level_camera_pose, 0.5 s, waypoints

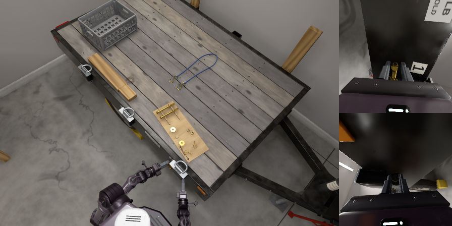R 158 1612 357, 2 -10 99, 11 99 10, 18. L 46 1610 477, 83 20 52, 15 -98 14, 29. Base. Camera 2246, 3 88 48, 100 -4 0
R539903339502490599511599510018 L512902369583520552515402514029 B500500500

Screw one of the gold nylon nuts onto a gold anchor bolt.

R540903339499471596530591528000 L511902369571556542542418538029
